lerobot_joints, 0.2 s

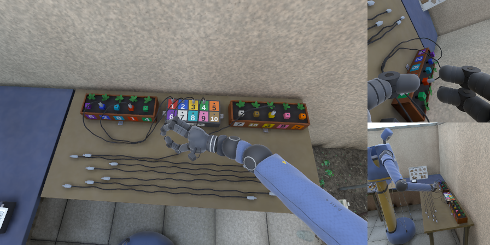R joints 37 63 -70 102 -14 30 69, 690 -189 207, 26 93 -26, 45 12 89, 22, tips 0 -23 159, 15 22 160, -15 22 160. Torso joints 926. Base. Camera 423 -278 927, 40 2 -91, 2 -100 -1
{"j1.pos": 37.0, "j2.pos": 62.7, "j3.pos": -70.0, "j4.pos": 101.7, "j5.pos": -14.0, "j6.pos": 29.8, "j7.pos": 69.2, "grip.pos": 15, "thumb_x.pos": 0.0, "thumb_y.pos": -22.8, "thumb_z.pos": 158.7, "index_x.pos": 15.2, "index_y.pos": 21.9, "index_z.pos": 160.2, "middle_x.pos": -15.2, "middle_y.pos": 21.9, "middle_z.pos": 159.9, "t1.pos": 925.8, "forward.pos": 0.0, "left.pos": 0.0, "turn_left.pos": 0.0}

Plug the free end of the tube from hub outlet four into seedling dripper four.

{"j1.pos": 45.8, "j2.pos": 58.6, "j3.pos": -75.0, "j4.pos": 100.4, "j5.pos": -25.5, "j6.pos": 29.9, "j7.pos": 54.5, "grip.pos": 15, "thumb_x.pos": 0.0, "thumb_y.pos": -22.7, "thumb_z.pos": 158.7, "index_x.pos": 15.2, "index_y.pos": 22.4, "index_z.pos": 160.4, "middle_x.pos": -15.2, "middle_y.pos": 21.7, "middle_z.pos": 160.0, "t1.pos": 925.7, "forward.pos": 0.1, "left.pos": 0.0, "turn_left.pos": 0.0}
